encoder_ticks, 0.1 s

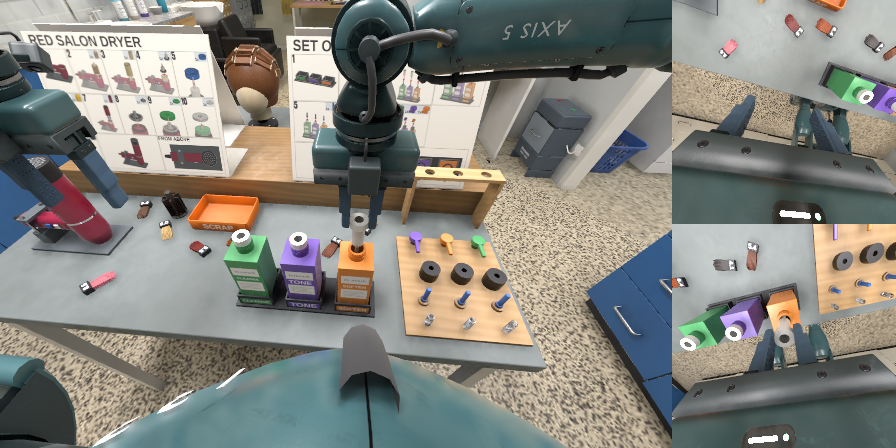R joints 117 16 -98 105 -66 84 -95, 367 -3 213, 0 -1 -100, 0 -100 1, 26. L joints 123 79 -95 120 -70 110 -133, 331 351 257, 1 0 -100, 6 -100 0, 76. Torso joints 345. Base. Head 5 46. Camera 109 7 466, 69 6 -72, 9 -100 0
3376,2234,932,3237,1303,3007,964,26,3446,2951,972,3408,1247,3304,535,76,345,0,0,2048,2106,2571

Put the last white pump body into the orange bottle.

3357,2235,918,3251,1279,2987,973,12,3445,2951,972,3408,1247,3304,535,76,345,0,0,2048,2106,2571
